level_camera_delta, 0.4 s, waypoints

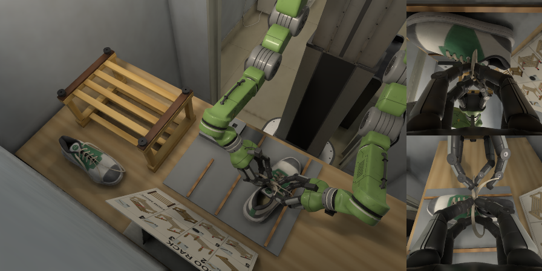R 157 886 342, 62 67 -42, -56 0 -83, 0, tips 19 -8 146, 18 8 147, -18 7 143, -18 -4 142. L 212 884 301, -61 68 41, -56 0 -83, 0, tips 18 2 144, 18 -9 144, -18 -8 147, -18 31 147. Base. Camera 1024, -4 87 49, 100 4 0

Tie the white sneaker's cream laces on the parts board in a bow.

R500499500t500500500i500500500m500491495r500507497 L500500500500500500503t500507503i500499503m500501499r500500500 B500500500
